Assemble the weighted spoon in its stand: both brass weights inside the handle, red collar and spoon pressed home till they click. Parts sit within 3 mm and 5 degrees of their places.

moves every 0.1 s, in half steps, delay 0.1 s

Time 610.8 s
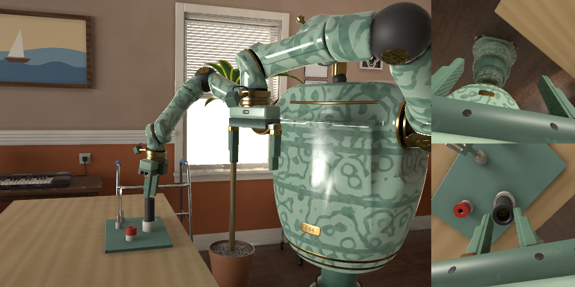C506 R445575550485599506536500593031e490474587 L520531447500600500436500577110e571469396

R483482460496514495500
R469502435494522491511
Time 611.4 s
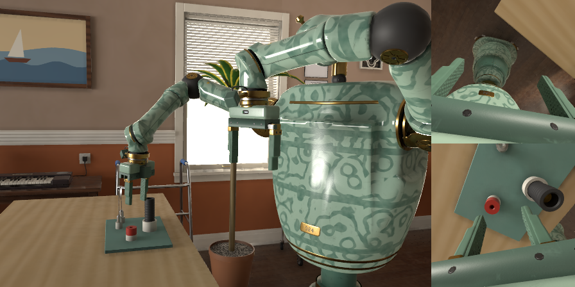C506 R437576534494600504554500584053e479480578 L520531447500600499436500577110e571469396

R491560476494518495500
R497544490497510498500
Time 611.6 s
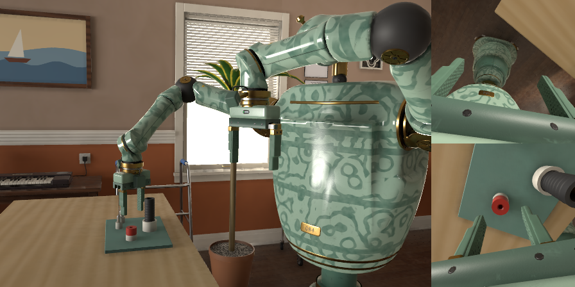C506 R435584528499600501564499577053e474484571 L520531447500600499436500577110e571469396

R500524497
R500506500497502500500
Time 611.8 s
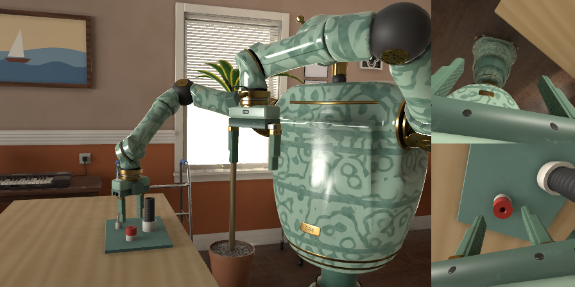C506 R434588528500600501566499575053e472486568 L520531447500600499436500577110e571469396

hold
hold
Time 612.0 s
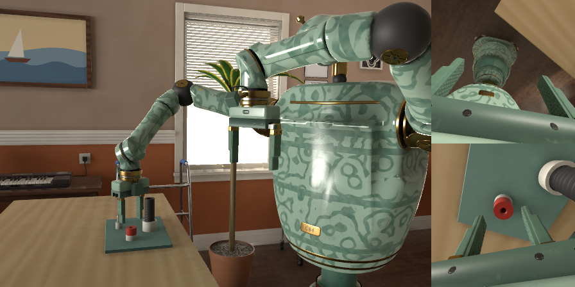C506 R434589528500600500566500575053e472487568 L520531447500600500436500577110e571469396

R502520501
R503540500
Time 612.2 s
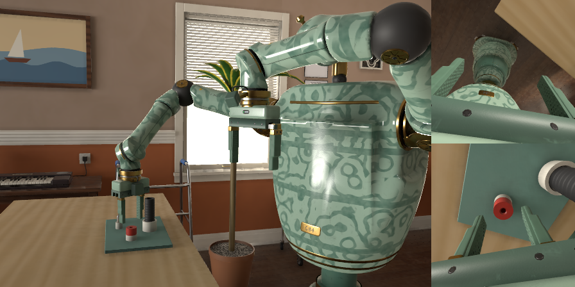C506 R434589528500600500566500575053e472487568 L520531447500600500436500577110e571469396

R503544500
R501534498
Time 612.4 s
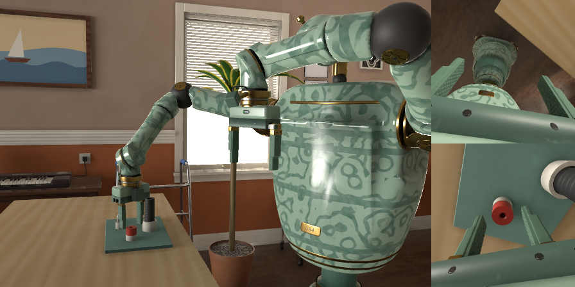C506 R434594528500600500566500575053e471489567 L520531447500600500436500577110e571469396

R502520501
hold
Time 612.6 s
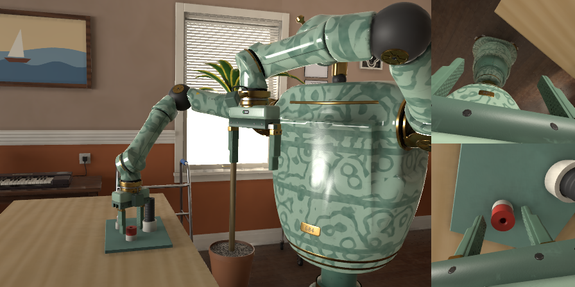C506 R434598528500600500566500575053e470491565 L520531447500600500436500577110e571469396

hold
R501498498500500500460
R501498498500500500460
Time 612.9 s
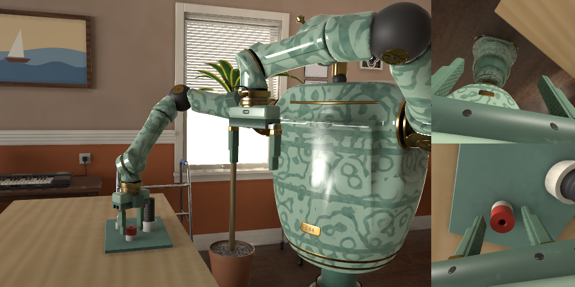C506 R435598528500600500566500575053e469492565 L520531447500600500436500577110e571469396

R500498500500500500460
R502500501500500500468
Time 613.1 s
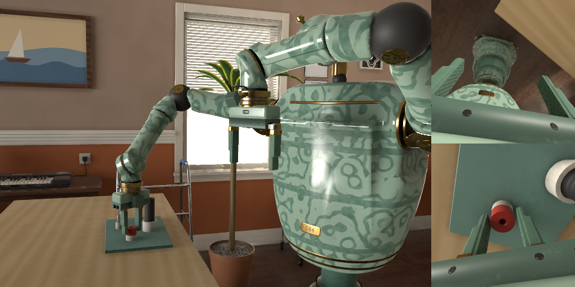C506 R435598528500600500566500575039e469492565 L520531447500600500436500577110e571469396

R502496501
R502474501
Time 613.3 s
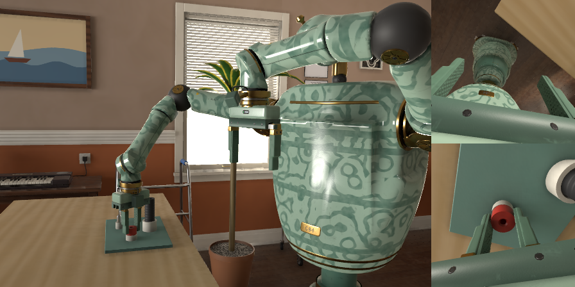C506 R434598527500600500566500575031e469492565 L520531447500600500436500577110e571469396

R502448504
R508424513
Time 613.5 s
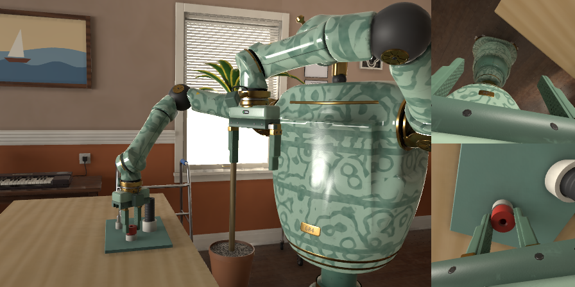C506 R434596527500600500566500575031e470490566 L520531447500600500436500577110e571469396

R513408527
R521408545
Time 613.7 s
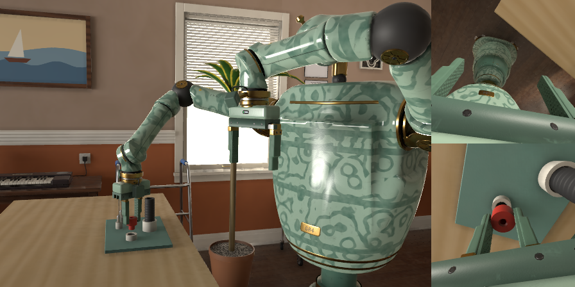C506 R435588529500600499566501575031e473487570 L520531447500600500436500577110e571469396

R529416561
R535428571
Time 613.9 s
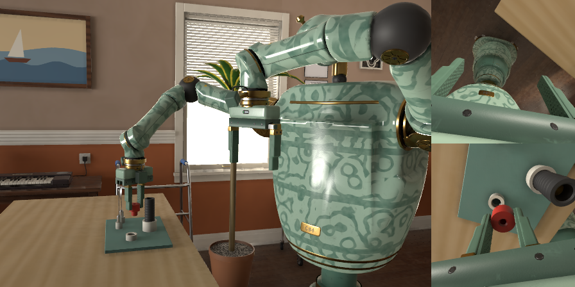C506 R437578533499600499566501575031e478483578 L520531447500600500436500577110e571469396

R535440573
R529470561
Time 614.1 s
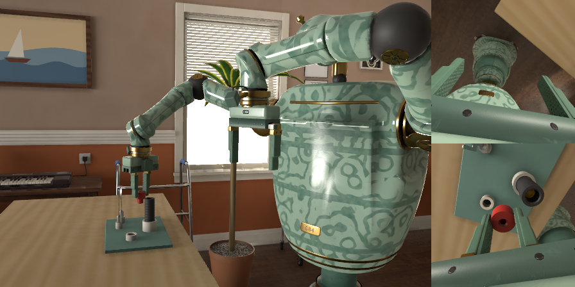C506 R440570541499600499566501575031e485480586 L520531447500600500436500577110e571469396

R519500541
R509508522
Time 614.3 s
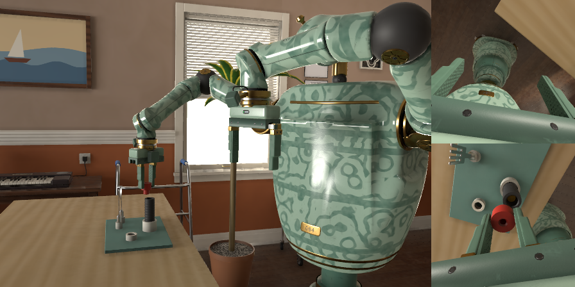C506 R444566547499600499566501575031e491475589 L521530447500600500436500577110e571469396

hold
hold
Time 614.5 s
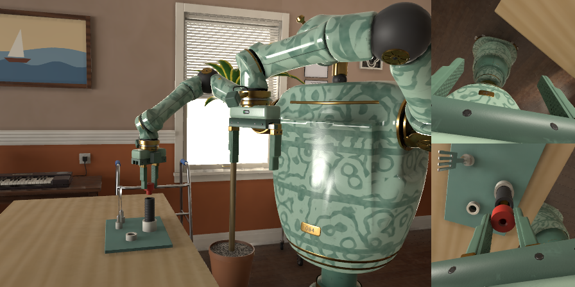C506 R445567550500600499566500575031e492475590 L520531447500600500436500577110e571469396

hold
R503508500
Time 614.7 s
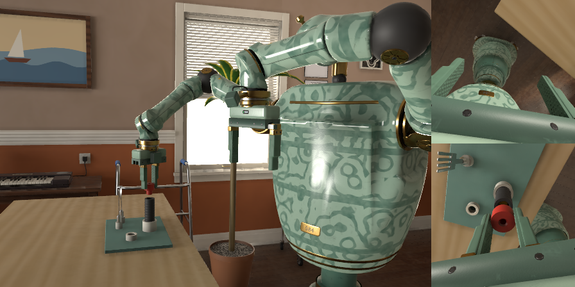C506 R445567550500600500566500575031e492475590 L520531447500600500436500577110e571469396

R503518500
R502524501
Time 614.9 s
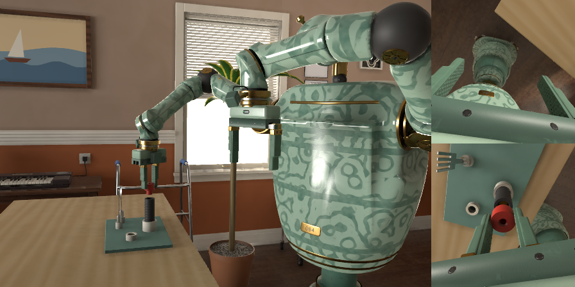C506 R445568550500600500566500575031e492475590 L521531447500600500436500577110e571469396

R502526501
R502526501
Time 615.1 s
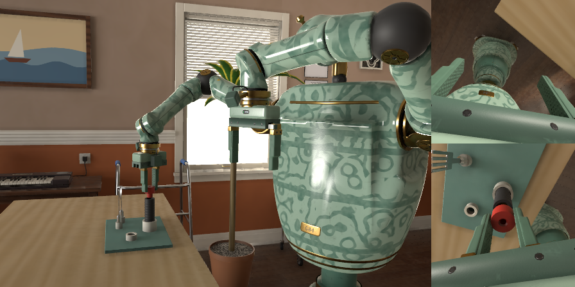C506 R445571550500600500566500575031e491477590 L520531447500600500436500577110e571469396

R502524501
R503524500
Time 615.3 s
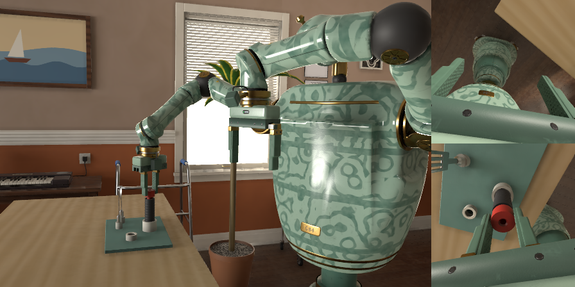C506 R445573550500600500566500575031e490478590 L520531447500600500436500577110e571469396

R503526500
R502530501
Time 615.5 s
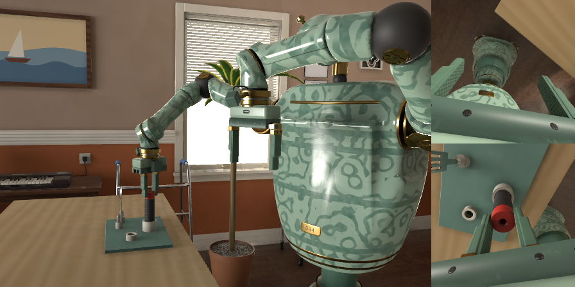C506 R445575550499600500566501575031e490479590 L521530447499600500436500577110e571469396

R500530503
R502516504
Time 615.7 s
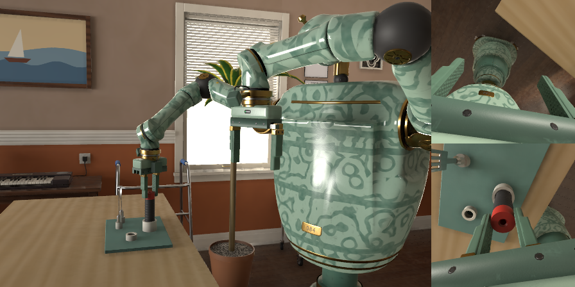C506 R445575550499600500566501575032e489480590 L521530447499600500436500577110e571469396

R503502502
R502492501
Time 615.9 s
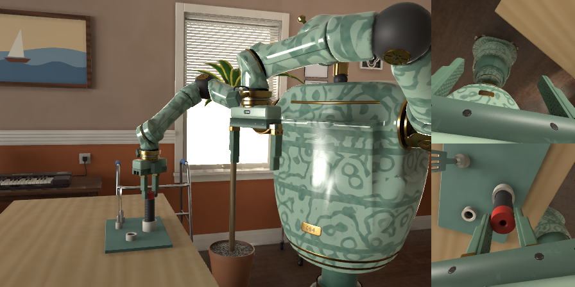C506 R445576550499600500566501575032e489480590 L521531447500600500436500577110e571469396

R502484501
R503484500
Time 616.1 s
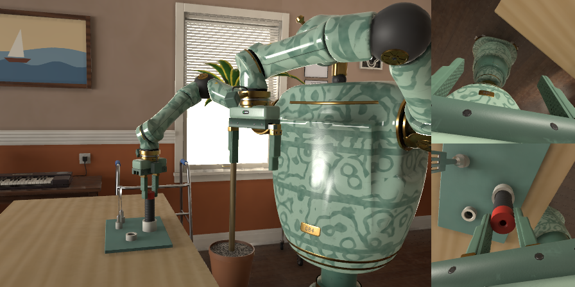C506 R445576550500600500566500575031e490480590 L520531447500600500436500577110e571469396

hold
hold
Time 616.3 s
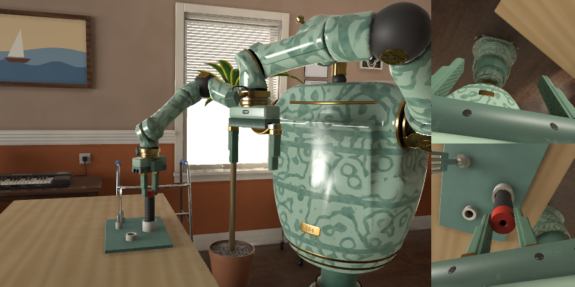C506 R445574550500600500566500575031e490478590 L520530447500600500436500577110e571469396

hold
R502504501
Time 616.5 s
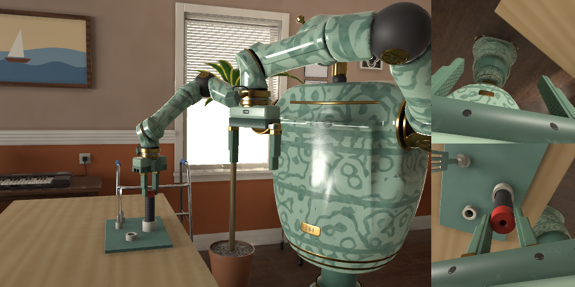C506 R445574550500600500566500575031e490478590 L520531447500600500436500577110e571469396

R502510501500500500517
R502510501
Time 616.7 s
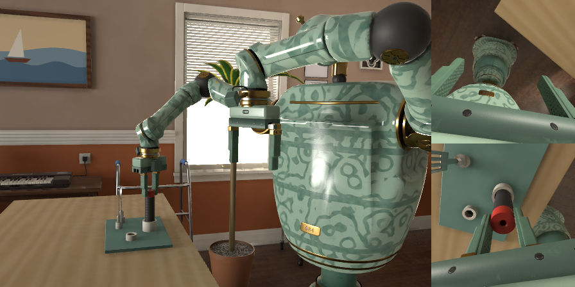C506 R445574550500600500566500575031e490479590 L520531447500600500436500577110e571469396

hold
hold
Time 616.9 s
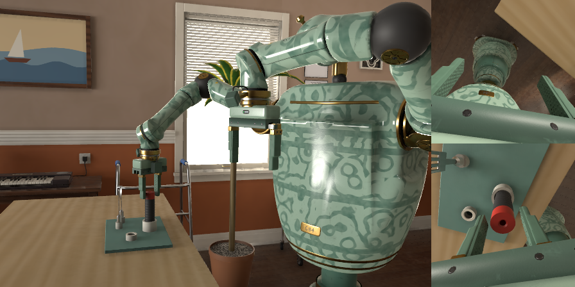C506 R445576550500600500566501575048e490479590 L520531447500600500436500577110e571469396

R501494498
R500476500
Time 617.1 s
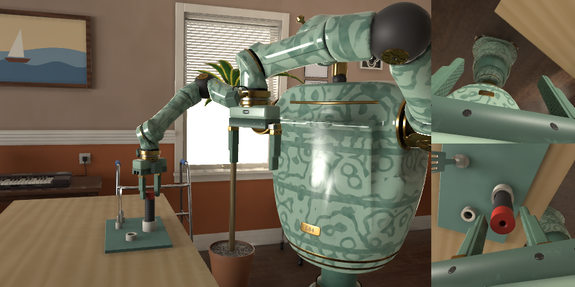C506 R445576550500600500566500575048e490480590 L520531447500600500436500577110e571469396

R495458504500504500497
R469456519501518498500
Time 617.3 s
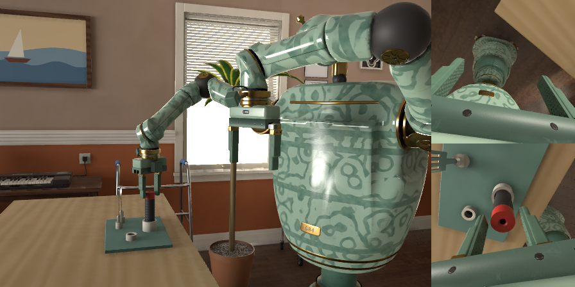C506 R445574550500600500566500575048e490478590 L520531447500600500436500577110e571469396

R440462538501534498493
R422474549501544498500
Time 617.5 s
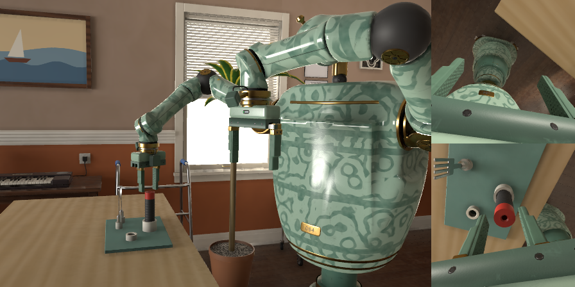C506 R442569552500600500570500571045e491476589 L521530447500600500436500577110e571469396

R416482553501548498497
R418488551503546500500
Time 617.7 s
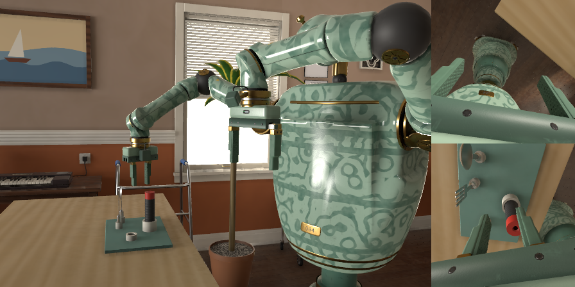C506 R434566557501600500581499559038e489477588 L520531447500600500436500577110e571469396

R422492549503542500500
R443506537503532500500
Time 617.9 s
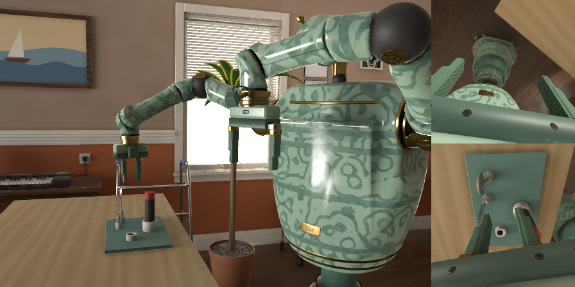C506 R425564562502600500590498544035e485480586 L520531447500600500436500577110e571469396

R465518524502520501500
R484514511
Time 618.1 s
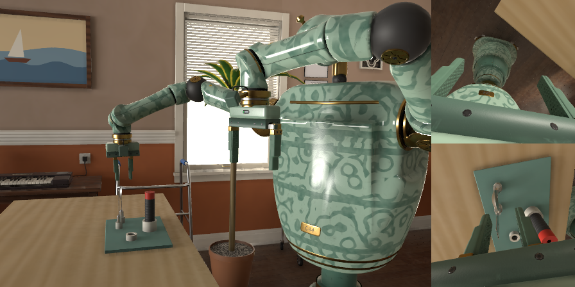C506 R418564566503600500595497532035e482484583 L520531447500600500436500577110e571469396

hold
hold
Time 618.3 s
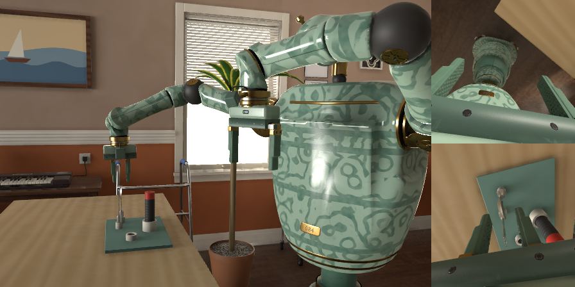C506 R416566568503600501596497528035e480485582 L520531447500600500436500577110e571469396

hold
R500526500
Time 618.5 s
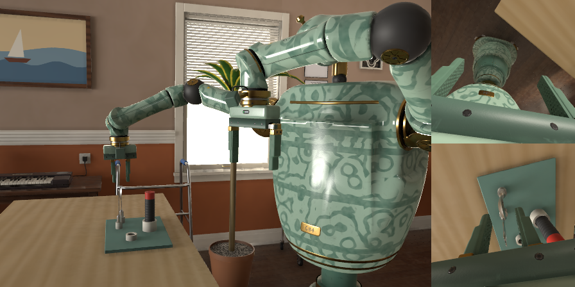C506 R416566568502600501596497528035e480485582 L521530447500600500436500577110e571469396

R500554500500502500500
R500578500
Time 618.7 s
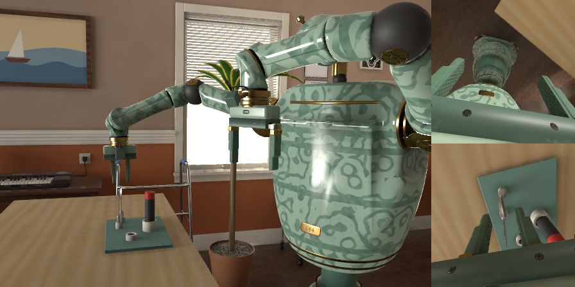C506 R416567568502600501596498529035e480486582 L520531447500600500436500577110e571469396

R501586498500502500500
R501574498
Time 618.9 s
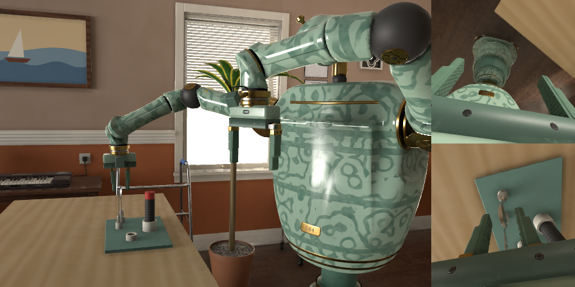C506 R416576567503600501596497528035e478490581 L520531447500600500436500577110e571469396

R501552498
R500526500
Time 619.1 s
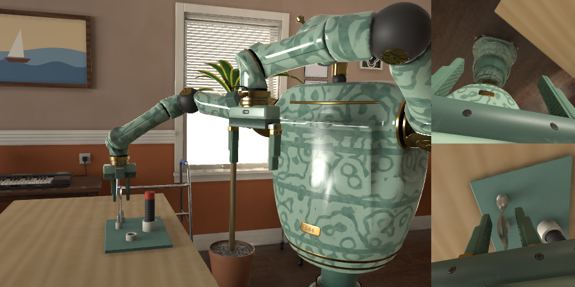C506 R416585567503600501596497527035e476494579 L520531447500600499436500577110e571469396

hold
hold
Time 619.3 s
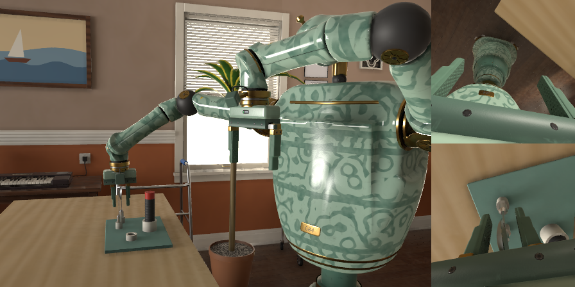C506 R416588567503600501596497527035e475496578 L520531447500600500436500577110e571469396

R501498498500500500464
hold
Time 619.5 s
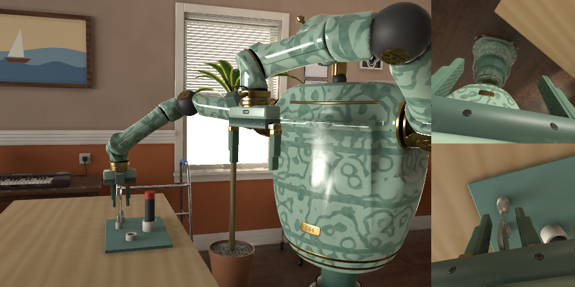C506 R416589567503600501596497527035e475496578 L520531447500600500436500577110e571469396

hold
hold
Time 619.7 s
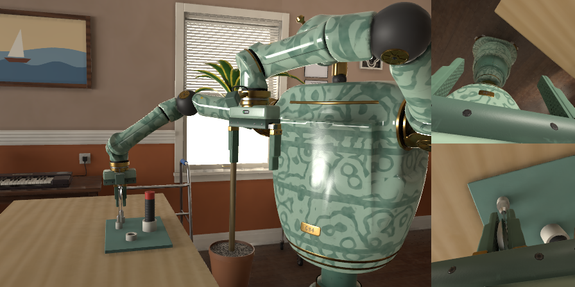C506 R416588567503600501596497527007e475496578 L520531447500600500436500577110e571469396

R502496501
R502476501
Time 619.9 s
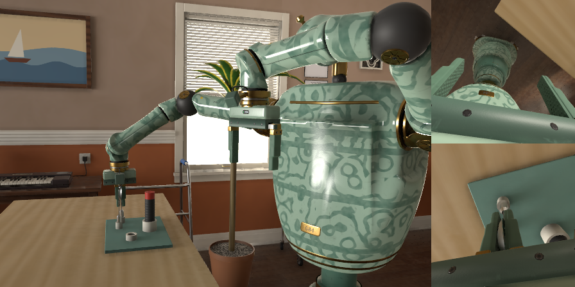C506 R416588567503600501596497527007e475496578 L520531447500600500436500577110e571469396

R504452498
R514430491
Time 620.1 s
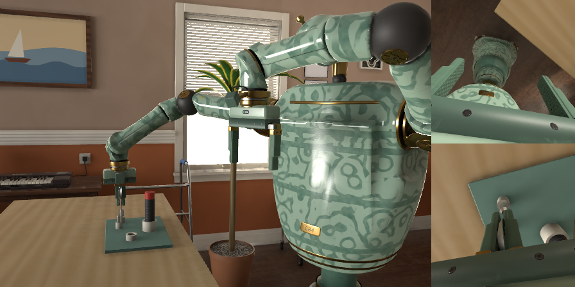C506 R416587567503600501596497527007e476495579 L520531447500600500436500577110e571469396

R529416481
R545414469e538434523
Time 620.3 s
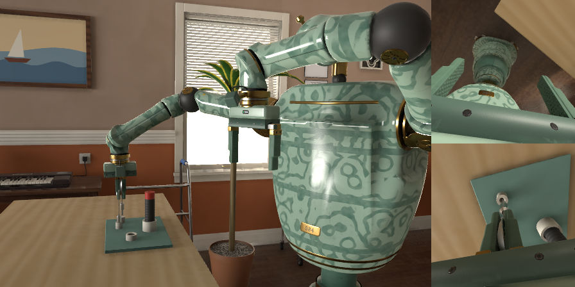C506 R417580566502600501596498527007e478491581 L520531447500600500436500577110e571469396

R560420462e539422511
R567426460
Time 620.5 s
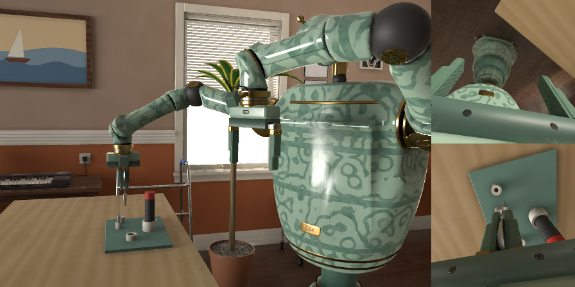C506 R421570563502600501596498527007e482485584 L520531447500600500436500577110e571469396

R571432458
R574436458
